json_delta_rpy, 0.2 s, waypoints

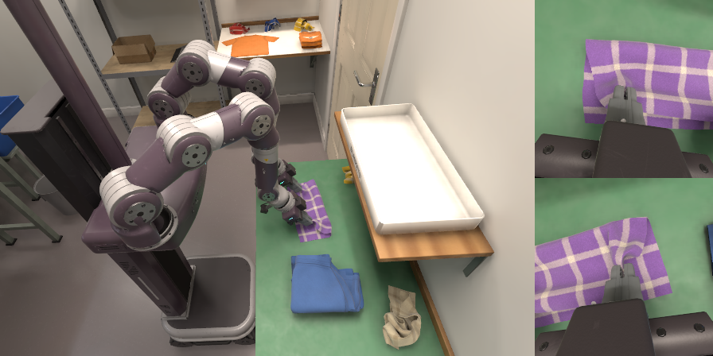R 460 -3 801, 55 1 -83, 1 -100 0, 3. L 439 150 800, 55 1 -83, 3 -100 1, 2. Base. Camera 372 -583 1653, -4 68 -73, 100 -2 -7

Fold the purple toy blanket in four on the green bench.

{"right": {"position": {"x": -4.8, "y": -3.4, "z": -7.6}, "rotation": {"roll": 0.0, "pitch": 0.0, "yaw": 0.4}, "grip": 0.00}, "left": {"position": {"x": -6.2, "y": -1.4, "z": -6.7}, "rotation": {"roll": 0.4, "pitch": 0.2, "yaw": 0.8}, "grip": 0.03}, "base": {"forward": 0.0, "left": 0.1, "turn_left": 0.0}}
